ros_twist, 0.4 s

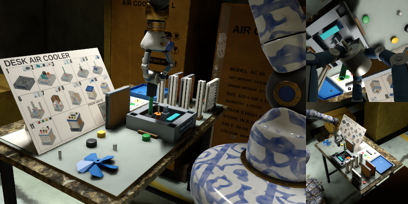R 496 -187 228, 2 -2 -100, 86 51 1, 42, tips 0 -31 146, 22 13 145, -26 16 147. Base. Camera 45 583 437, 47 -82 -32, -85 -52 6

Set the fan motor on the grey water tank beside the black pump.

twist: {linear: {x: -0.024, y: -0.173, z: 0.045}, angular: {x: -0.03, y: -0.01, z: 0.00}}
gripper: {position: 0.028}
thumb: {thumb_x: 0.000, thumb_y: 0.000, thumb_z: 0.000}
index: {index_x: 0.000, index_y: 0.000, index_z: 0.000}
middle: {middle_x: 0.000, middle_y: 0.000, middle_z: 0.000}
cmd_vel: {linear: {x: 0.000, y: 0.000}, angular: {z: 0.000}}
